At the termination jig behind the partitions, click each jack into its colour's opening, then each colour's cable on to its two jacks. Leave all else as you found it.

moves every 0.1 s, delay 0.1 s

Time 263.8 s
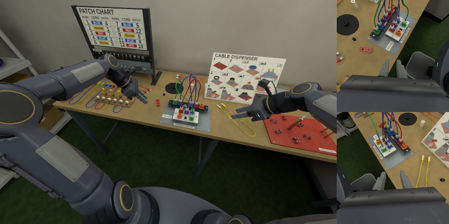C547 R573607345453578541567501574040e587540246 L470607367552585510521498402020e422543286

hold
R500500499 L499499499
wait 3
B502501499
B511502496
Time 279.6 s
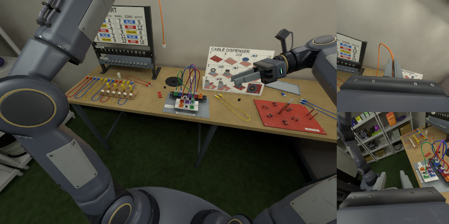C547 R556565347411545505520531593040e594549268 L489501401533511594591469471004e439538288

B463495506
B471496505
B481498503
B490499502
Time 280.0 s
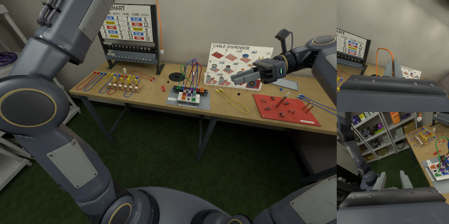C547 R556564348411545505520531593040e594549269 L489501401533511594591469471004e439538288

hold
hold
hold
hold
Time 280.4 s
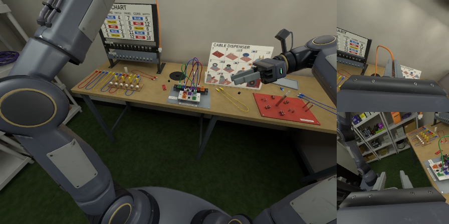C547 R556565347411545505520531593040e594549268 L489501401533511594591469471004e439538287

L499499497
hold
L500500499500502500500
L502502496500506499500
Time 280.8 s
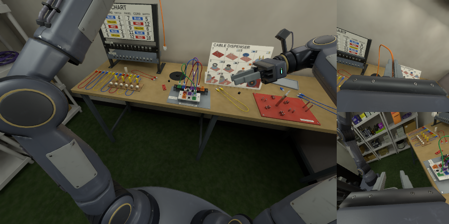C547 R556564347411545505520531593040e594549268 L489501400533511594591469471004e439538287

L506506493501512498500
L511511488502521497500
L514514485502528496500
L515514482503532496500
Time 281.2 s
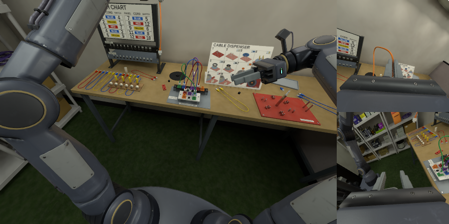C547 R556564347411544505520531593040e594549268 L492504398550509586583467455004e433539286

L515514481503533495500
L515516479503534495500
L515516477503535495500
L514515476503536494500
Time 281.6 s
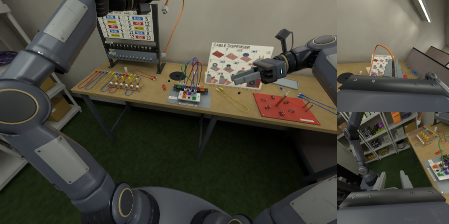C547 R556564347411545505520531593040e594549268 L499511391584502555552465422004e425544292

L512515476503536494500
L511518476503535495500
R500500499 L511520476503532496500
L513523476502523497500
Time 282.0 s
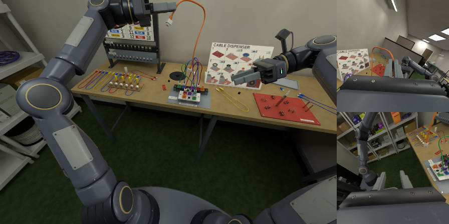C547 R556564347411545505520531593040e594549268 L504518381600493506504466406004e423555310

L515527475501515498500
L516529474501508499500
L517532475
L518533476
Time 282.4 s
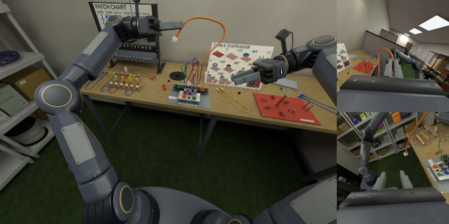C547 R556564347411545505520531593040e594549268 L510529371598490482479469407004e421560314

L517532476
L518533475e487502492
R498499499 L517532476
R493500499 L515528479
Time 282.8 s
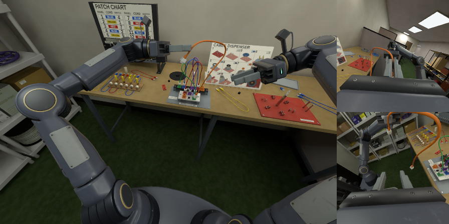C547 R556565347411545505520531593040e594549268 L518544361598490482479469407004e415560309

R486501499 L512523482
R475502500 L508515488
R465504501 L503507494
R459505501 L501502497
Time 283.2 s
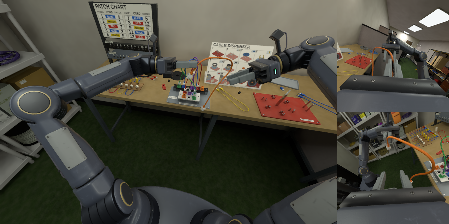C547 R550565347411544505520531593040e592548267 L524554354598490481479469407004e412561308

R458504501
R463503500
R472503500
R484501500
